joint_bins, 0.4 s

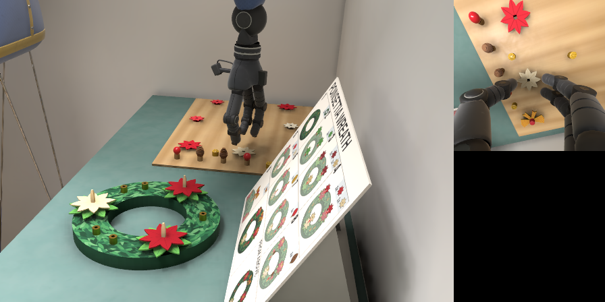R joints 97 27 -112 101 -70 2 96, 746 -93 64, -1 0 -100, 39 92 0, 46, tips 0 -35 177, 15 33 178, -15 34 178. Torso joints 757. Base. Camera 798 -1171 476, -7 92 -40, 99 10 3

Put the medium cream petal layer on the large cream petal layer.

126 128 129 127 128 126 127 77 128 128 128 128 128 128 128 128 128 129 128 128 128
